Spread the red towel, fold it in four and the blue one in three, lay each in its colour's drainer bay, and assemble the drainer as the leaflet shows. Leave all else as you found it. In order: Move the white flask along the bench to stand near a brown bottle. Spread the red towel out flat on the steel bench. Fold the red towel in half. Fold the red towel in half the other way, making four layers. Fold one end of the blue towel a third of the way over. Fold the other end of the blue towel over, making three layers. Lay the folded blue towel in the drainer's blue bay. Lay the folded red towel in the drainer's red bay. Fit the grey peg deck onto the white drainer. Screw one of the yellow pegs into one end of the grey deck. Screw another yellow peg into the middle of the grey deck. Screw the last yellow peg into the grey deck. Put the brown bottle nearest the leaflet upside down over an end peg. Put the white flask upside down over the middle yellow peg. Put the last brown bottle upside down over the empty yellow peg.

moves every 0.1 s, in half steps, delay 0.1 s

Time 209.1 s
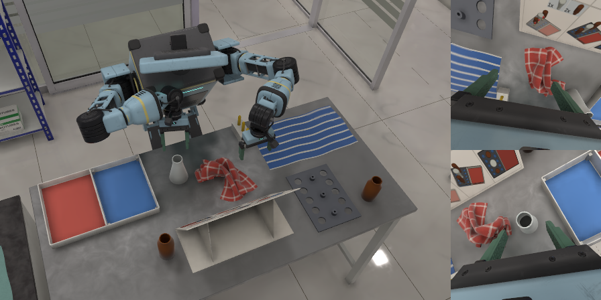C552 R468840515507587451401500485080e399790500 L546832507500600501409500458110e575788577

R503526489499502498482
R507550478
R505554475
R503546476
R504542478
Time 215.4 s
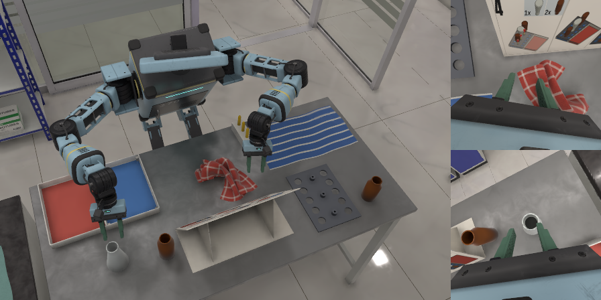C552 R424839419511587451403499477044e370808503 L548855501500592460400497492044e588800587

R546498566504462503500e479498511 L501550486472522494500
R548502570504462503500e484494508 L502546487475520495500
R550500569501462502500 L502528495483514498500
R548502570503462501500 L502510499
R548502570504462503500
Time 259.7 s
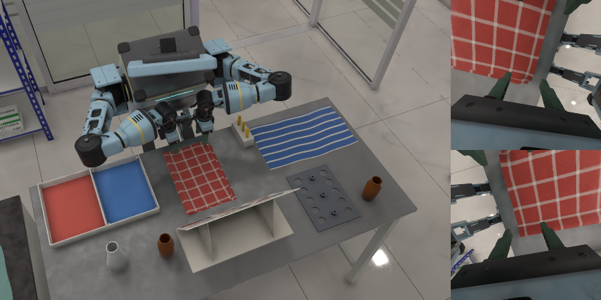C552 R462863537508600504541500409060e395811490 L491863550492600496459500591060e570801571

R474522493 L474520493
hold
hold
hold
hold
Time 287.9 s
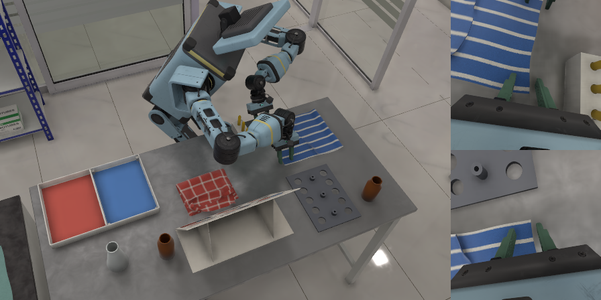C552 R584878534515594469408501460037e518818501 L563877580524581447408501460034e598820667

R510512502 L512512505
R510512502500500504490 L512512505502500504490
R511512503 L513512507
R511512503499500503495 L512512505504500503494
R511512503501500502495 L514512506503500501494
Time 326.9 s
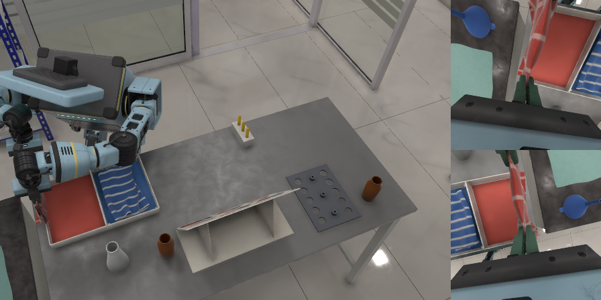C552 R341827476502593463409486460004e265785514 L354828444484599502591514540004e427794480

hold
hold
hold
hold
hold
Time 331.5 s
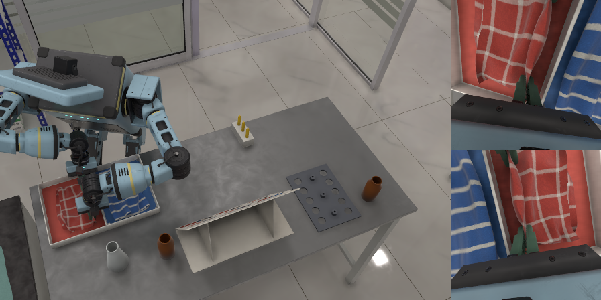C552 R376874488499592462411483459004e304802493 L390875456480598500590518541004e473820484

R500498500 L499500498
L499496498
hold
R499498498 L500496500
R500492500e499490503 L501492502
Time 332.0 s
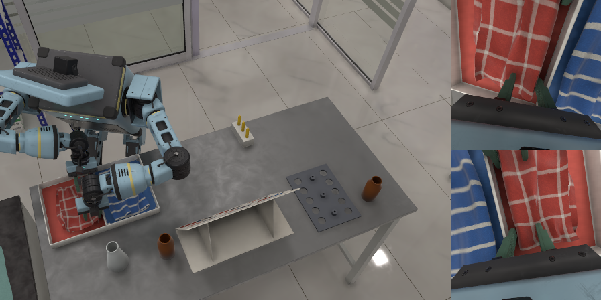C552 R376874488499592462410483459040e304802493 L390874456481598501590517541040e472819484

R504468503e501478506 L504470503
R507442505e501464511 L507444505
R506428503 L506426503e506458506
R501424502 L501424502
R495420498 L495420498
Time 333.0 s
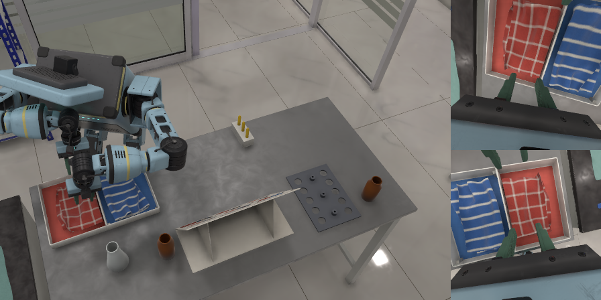C552 R375842487499592462410483459040e298785500 L389842455481598501590517541040e469804484

hold
hold
hold
L500500500
R500500500 L519510506500500500460
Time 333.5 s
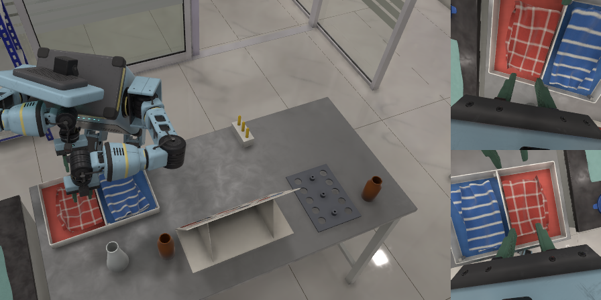C552 R374839487499592462410482459040e298784500 L388840455481598501590517541040e468803484

L551530518
L576544528
L584548530
L582548531e577524552
L580548532
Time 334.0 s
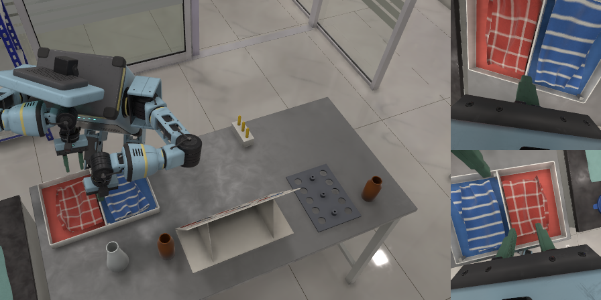C552 R374839487499592462410482459040e298784500 L404849461480598501590518541000e482809491

L580546532
L580548532
L573550527
L559554521
L538556516
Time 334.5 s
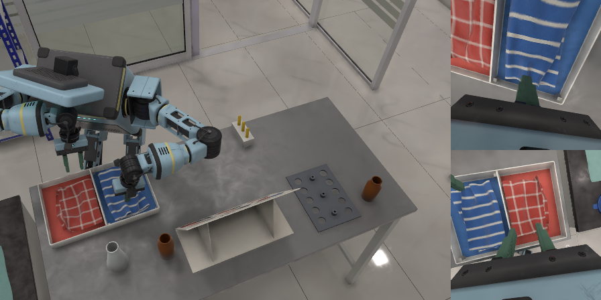C552 R374839487499592462410482459040e298784500 L425862469480598501590518541000e500816507

L520556508
L508552502
L505546502e506508508
L512532505
L521514509
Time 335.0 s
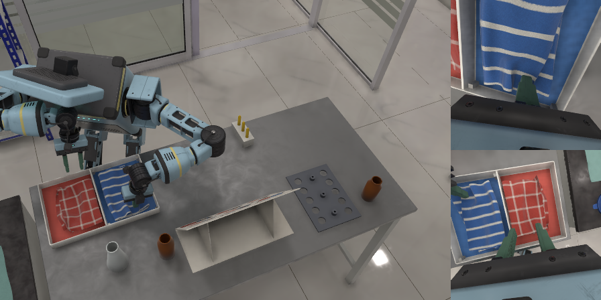C552 R374839487499592462410482459040e298784500 L430876471480598501590517541000e504821512

L527504513
L530502514
L530496514
L527484513
L521466509
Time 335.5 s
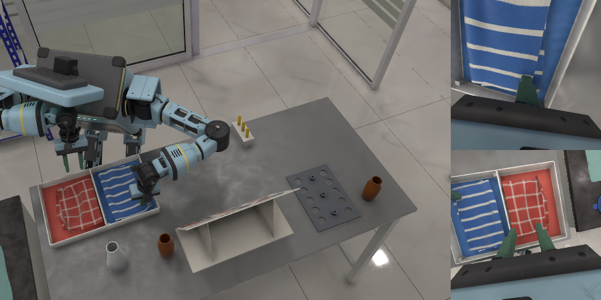C552 R374839487499592462410482459040e298784500 L437876474480598501590518541000e508821519

L514446506
L504428503500500500540
L495416498500500500540
L486408496500500500540
Re500500500 L482404491500500500529e481466469
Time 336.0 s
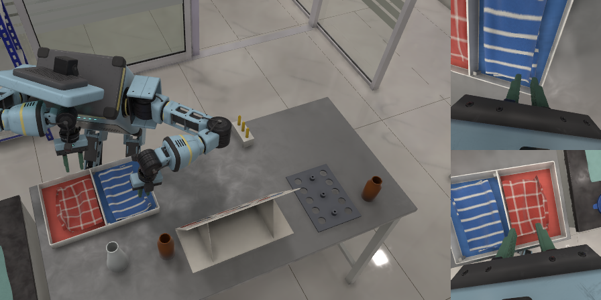C552 R374839487499592462410482459040e298784500 L438858475480598501590518541028e509818521

L485426492e485470476
L492464498
hold
hold
hold
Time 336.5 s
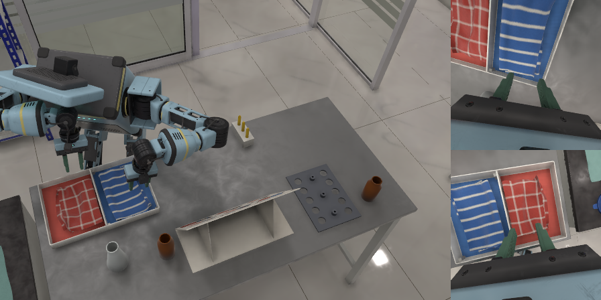C552 R374839487499592462410482459040e298784500 L436846474480598501590518541050e506813517

B500502503
L500500500 B499507512
B497514525
B495521538
B494526548
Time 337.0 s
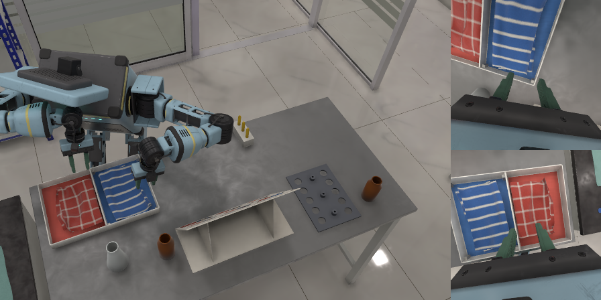C552 R383839487501592462413483455040e304784498 L445846477481598500587517545050e512813521

B493530556
B493533560
B493533561
B493532558
B493529552
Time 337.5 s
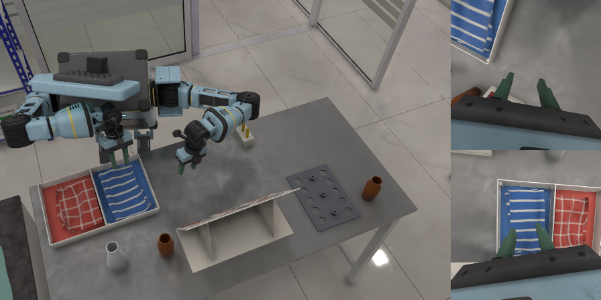C552 R421840494509592463424482437040e340784487 L484846497481598495576518563050e538813553

B494524544
B496518534
B498511521
B500505508
B502504503
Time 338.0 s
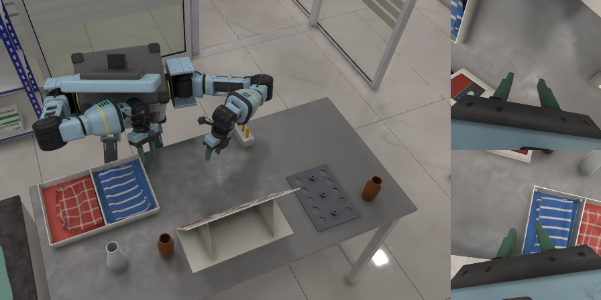C552 R443839502514592464433482428040e366784485 L504846514481598493567518572050e553813580

B506510505
B510518510
B513525513
B515530516
B517533518
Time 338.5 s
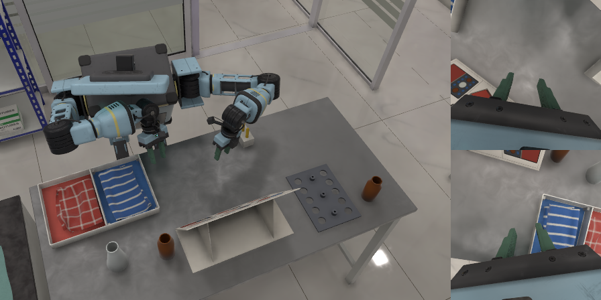C552 R457839501515592465436482426040e382784481 L518846515482598492564518574050e565813583

B517534519
B517534519
B517532518
B515529516
B513524513
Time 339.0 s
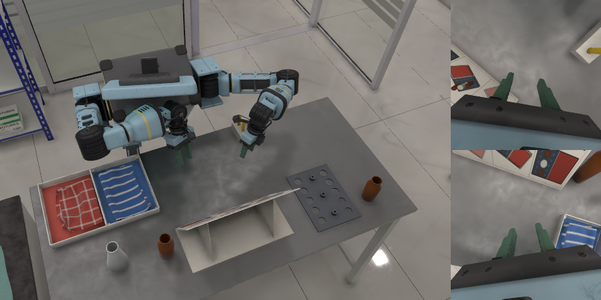C552 R481839501517592466440482422040e404784477 L541846518482598491560518578050e581813589

B510519510
B506512507
hold
hold
hold
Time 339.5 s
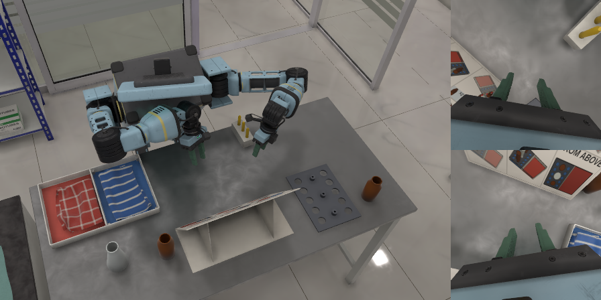C552 R491840501518592466443482420040e418784475 L551846520482598491557518580050e590813593

hold
hold
hold
hold
hold
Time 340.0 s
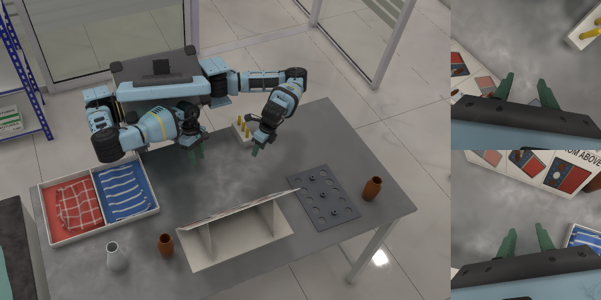C552 R490839501518592466443482420040e417784475 L550846520483598491557518580050e590813593

L520504494500484504495
L539508488500468509500
L548510484499462512500
L546508485499464512500
L546508485498464510500
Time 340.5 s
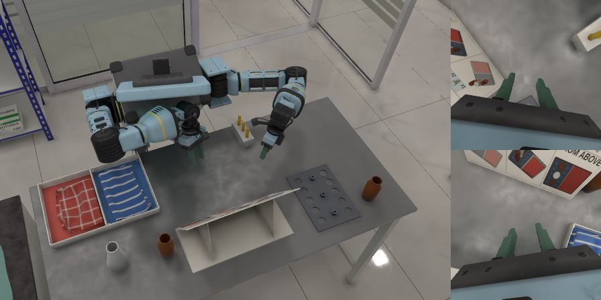C552 R490839501518592466443482420040e417784475 L559848517478597486534521592045e590815597

L546508485498462510500
L548510484501462511500
L548508484501462511500
L548508484498462510500
L546508485498462510500
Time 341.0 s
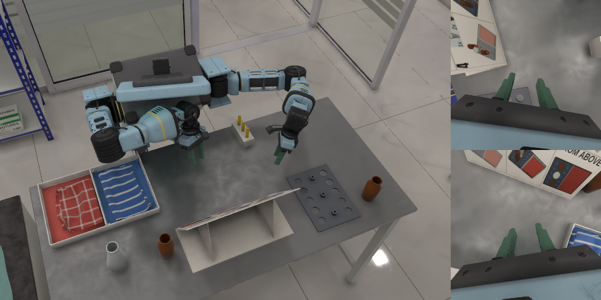C552 R490839501518592466443482420040e417784475 L572850513475594478498523597045e590817600

L546508485498464510500
L548510484498464510500
L548510484499462512500
L549508485501462511500
L548508484500462509500e500496500
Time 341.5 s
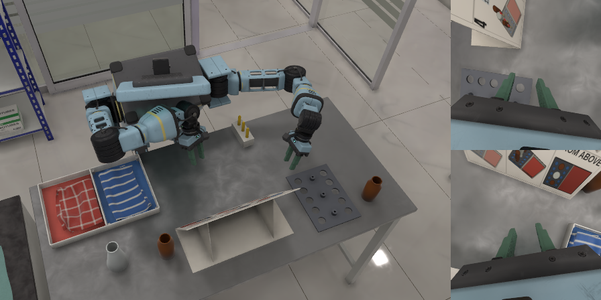C552 R490839501518592466443482420040e417784475 L583852509475592469466521592045e590818601

L548508484498462510500
L548508484498464510500
L549510485501464511500
L549508485499462512500
L551510484498462510500
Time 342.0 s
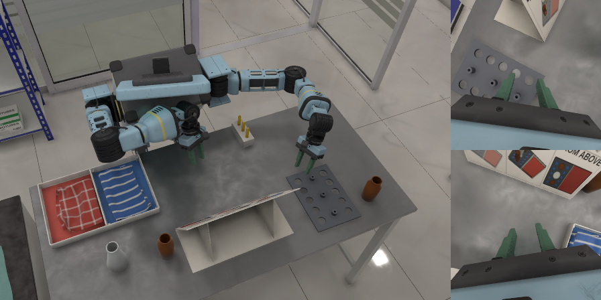C552 R490840501518592466443482420040e417784475 L596854505478590462435516574045e590818600

L551510484500462509500
L548508484498462510500
L549508485499462512500
L551508484499464512500
L551508484500464509500
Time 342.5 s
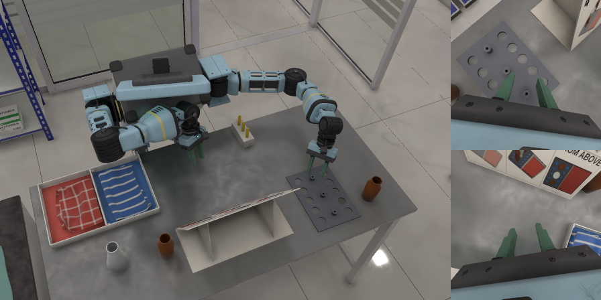C552 R490839501518592466443482420040e417784475 L610857501484588455412508547045e590819597

L549510485500462509500e501496486
L549510485498462510500e501496484
L548506488498464510500e501496484
L530504493501478506500
hold
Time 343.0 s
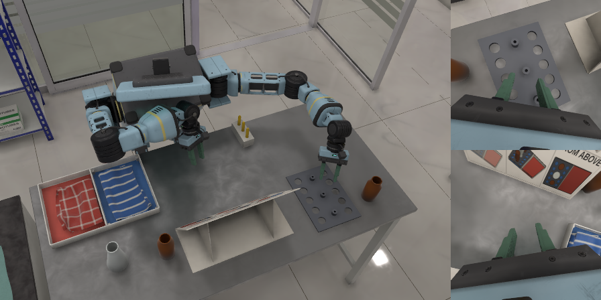C552 R490839501518592466443482420040e417784475 L622859497492587451401500516045e591819592

hold
L500500500
hold
L499506498
L491532491
L483558484
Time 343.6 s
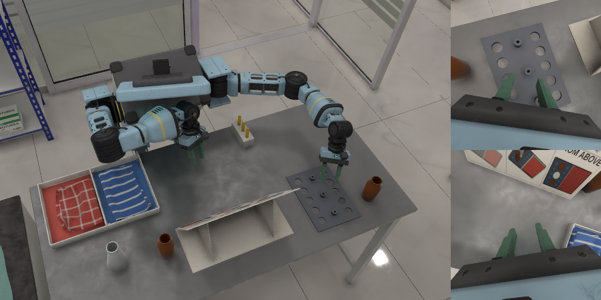C552 R490839501518592466443482420040e417784475 L623860497493587451401500515045e591818591

L485562481
L491554478
L495544478
L496538480
L498522488
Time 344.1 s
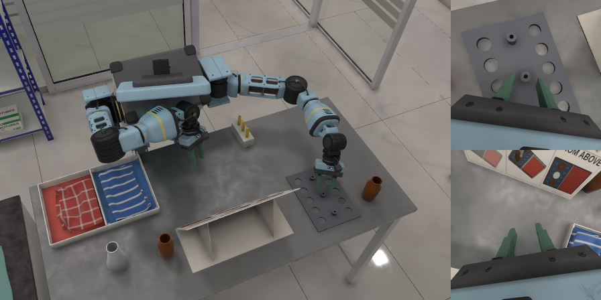C552 R490839501518592466443482420040e417784475 L619874492493587451401500515045e590823588

hold
hold
L501500502500500500460
L500500500500500500460
L500500500500500500460
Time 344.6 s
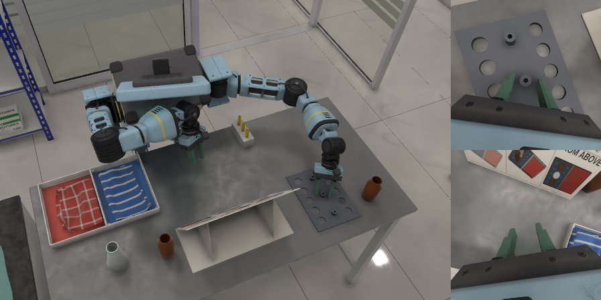C552 R490839501518592466443482420040e417784475 L619877490493587451401500515038e590824586

L500498500500500500470
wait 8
L498496501
hold
hold
hold
hold
hold
Le499514503
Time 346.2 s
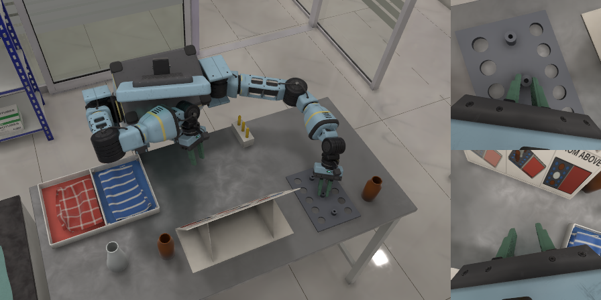C552 R490839501518592466443482420040e417784475 L619877490493587451401500515021e590824586

hold
Le497520504
R499500498500500500540
R486498482503488501540 L500476500
R470494461504472503540 L496444497
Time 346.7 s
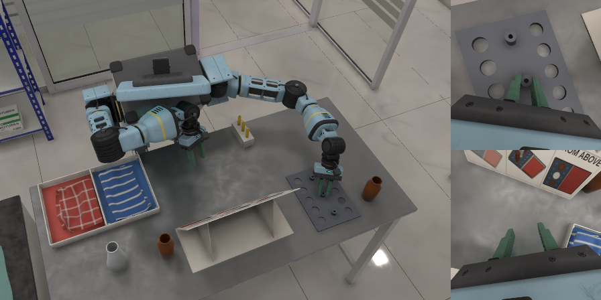C552 R490839501518593467443482419056e417784475 L619876490493587451401500515021e590827586

R459490449504464503537 L487414489497498499500
R458492450505464502500 L478398480
R460492451505464502500 L473390476500498500500
R459492449505464504500 L472390472500498500500
R459492449505464504500 L471392470500498500500
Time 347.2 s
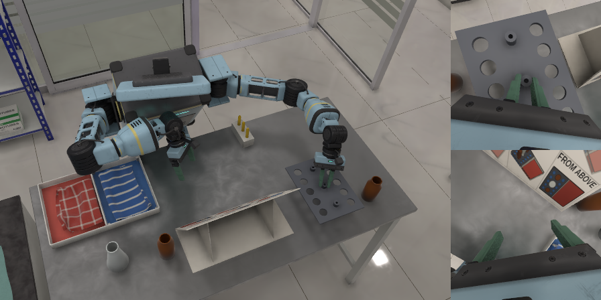C552 R480837488526594478473485405100e398791467 L615852486494587451401500513021e590822583

R459492449504462503500 L472394472500498500500
R459490449504462503500e436524495 L472392472498496501500
R458490450504464503500e443522499 L472392472
R459490452505464502500e448522500 L472392472500498500500
R458492450506464503500 L472392472500498500500
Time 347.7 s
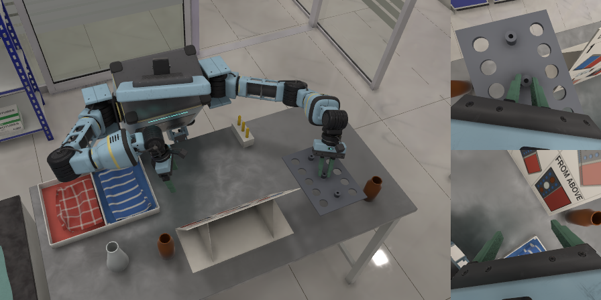C552 R468835473528596493510490401100e378800465 L607821477495587451401500510021e586808568

R458492450505464504500 L469394471499498498500e467438447
R458492450504462503500 L464396471499496498500e461434453
R458490450504462503500 L452404473e460438458
R458492450504464503500 L434416474498494501500e463448465
R458492450504464503500 L417438476500492500500e473466478
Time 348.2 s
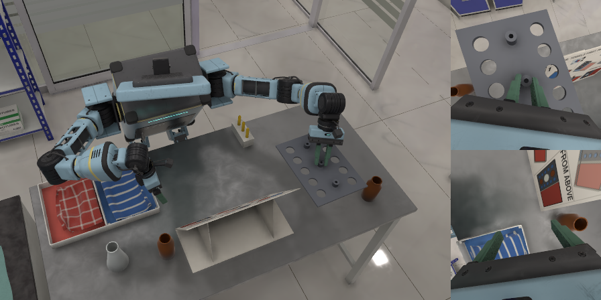C552 R457833461526596506540495409100e371804465 L597797471496587451400500508021e578795558

R458492450504464503500 L403458479500492500500e483480484
R458490450504462503500 L394476484500494500500e490490494
R458492450504464503500 L390492488500494500500
R471494468504476503500 L390496488500494500500
R487498489501490502500 L387498488498494501500
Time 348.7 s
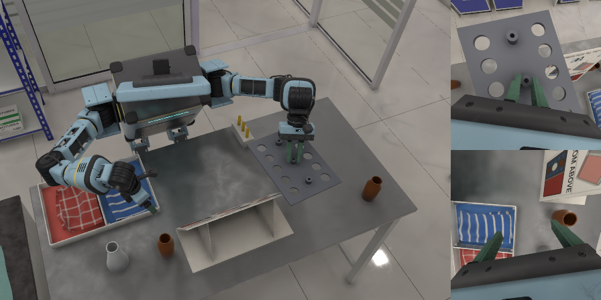C552 R446830447519596518568500427100e369807465 L567789465501587450400501499021e572789553

L388498489498492501500
L389498491501492502500e473482476
L388498489501492502500e467478472
L387500488500492500500e463480468
L388504489500494500500e459480465
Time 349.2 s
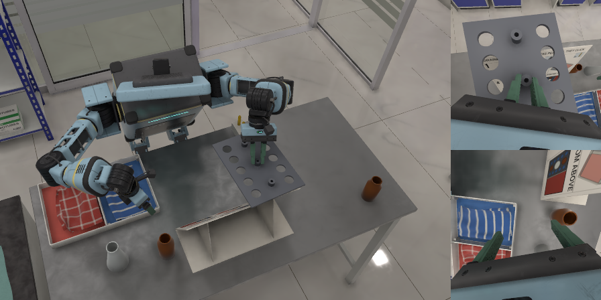C552 R445830447519597518569500428100e369807465 L540789463504587450400500492020e567786547

L390506493500494500500
R500500500 L392518501500494500500
L396532508500494500500
L403546513500494500500
L409558521500494500500
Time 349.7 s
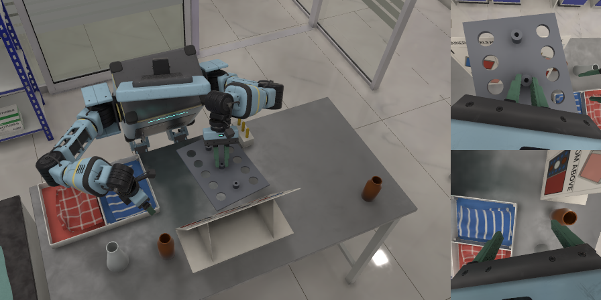C552 R445830447519597518569500428100e369807465 L511795463508587451401500485020e556783538

L417568526500496500500
L423572530500496500500e484530470
L425574533501496502500e479534466
L425576533
L424576531500498500500
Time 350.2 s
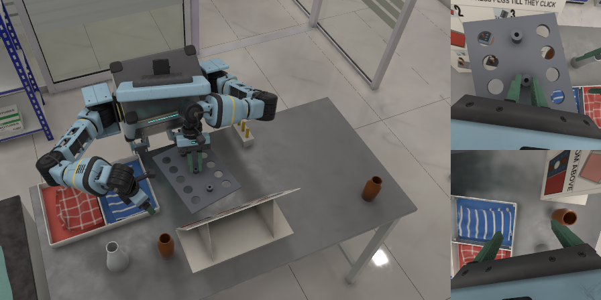C552 R445830447519597518569500428100e369807465 L487816471510587451402500480020e549790528

R500500500 L426574530500496500500
L450550522
L481518510
hold
hold
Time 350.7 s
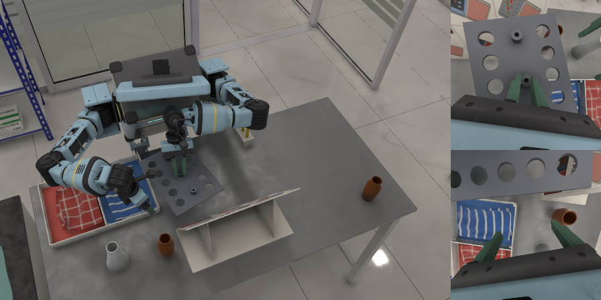C552 R445830447519597518569500428100e369807465 L476827476511587451402500479020e543793523

hold
L500498500
hold
L500500500
hold
hold
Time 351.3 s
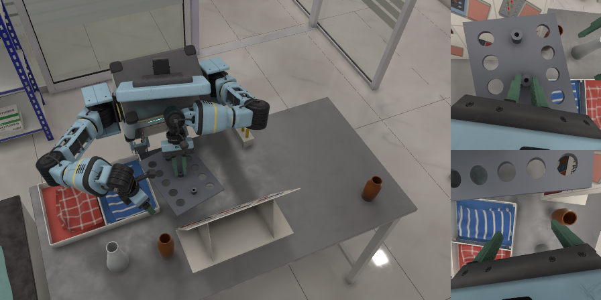C552 R445830447519597518569500428100e369807465 L476827476511587451402500479020e543793523

L500498500
hold
B499499497
B493495486
B484489470
B476483453
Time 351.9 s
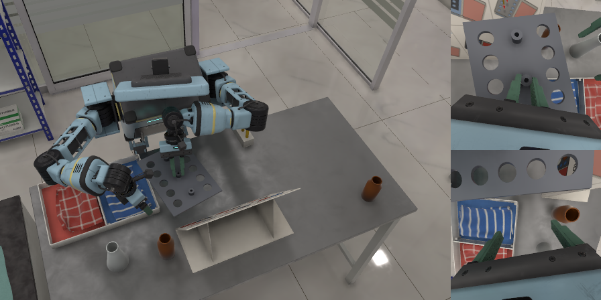C552 R441831448519597518567501426100e367807467 L472827475509587451402500481020e541793522

B470479441
B466478434
B466478435
B470480441
B476484452
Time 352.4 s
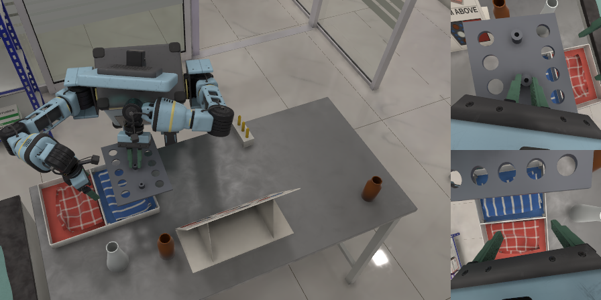C552 R389830466523597512547500412100e321807504 L426827486497587450400500506020e503793513

B484489467
B493495485
hold
hold
hold
